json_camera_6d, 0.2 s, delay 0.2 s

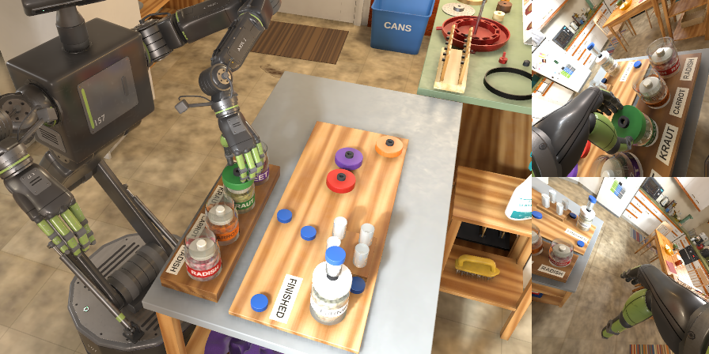R -366 94 947, 1 73 68, 83 38 -42, 96, tips 15 -12 123, 21 106 124, 4 106 125, -13 107 122, -28 104 102. L -69 -18 1263, 3 75 66, -53 -55 65, 56, tips 14 -10 124, 20 -81 125, 4 -82 125, -12 -83 121, -27 -85 109. Base. Camera 991, 0 -74 -68
{"right": {"position": [-0.366, 0.094, 0.947], "rotation": [0.562, -0.563, 0.606, 0.827, 0.378, -0.416], "gripper": 0.096, "thumb": [0.015, -0.012, 0.123], "index": [0.021, 0.106, 0.124], "middle": [0.004, 0.106, 0.125], "ring": [-0.013, 0.107, 0.122], "little": [-0.028, 0.104, 0.102]}, "left": {"position": [-0.069, -0.018, 1.263], "rotation": [-0.849, 0.364, -0.384, -0.528, -0.547, 0.649], "gripper": 0.056, "thumb": [0.014, -0.010, 0.124], "index": [0.020, -0.081, 0.125], "middle": [0.004, -0.082, 0.125], "ring": [-0.012, -0.083, 0.121], "little": [-0.027, -0.085, 0.109]}, "base": [0.000, 0.000, 0.000]}

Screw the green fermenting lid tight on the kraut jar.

{"right": {"position": [-0.366, 0.094, 0.947], "rotation": [0.562, -0.563, 0.606, 0.827, 0.378, -0.415], "gripper": 0.096, "thumb": [0.015, -0.012, 0.123], "index": [0.021, 0.106, 0.124], "middle": [0.004, 0.106, 0.125], "ring": [-0.013, 0.107, 0.122], "little": [-0.028, 0.104, 0.102]}, "left": {"position": [-0.070, -0.007, 1.278], "rotation": [-1.000, 0.010, 0.004, -0.004, -0.671, 0.741], "gripper": 0.057, "thumb": [0.016, -0.012, 0.125], "index": [0.021, -0.084, 0.126], "middle": [0.004, -0.082, 0.125], "ring": [-0.012, -0.083, 0.121], "little": [-0.027, -0.085, 0.109]}, "base": [0.000, 0.000, 0.000]}
